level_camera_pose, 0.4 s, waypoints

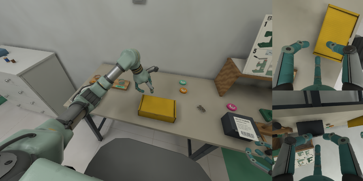R 518 512 148, -2 44 90, -76 -59 27, 35, tips 0 -26 146, 22 13 146, -22 13 146. L 73 465 478, 42 91 3, 51 -21 -83, 55, tips 0 36 146, 30 -17 147, -31 -18 147. Base. Head 16 45. Camera 596, 0 71 71, 100 0 0
R629628287498544590424441527035t500500500i500500500m500500500 L518616369542591503551479417055t500500500i500500500m500500500 B500500500 E500500

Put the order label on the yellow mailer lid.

R635631289488537592421440514035 L518616369542591503551479417054 E501500
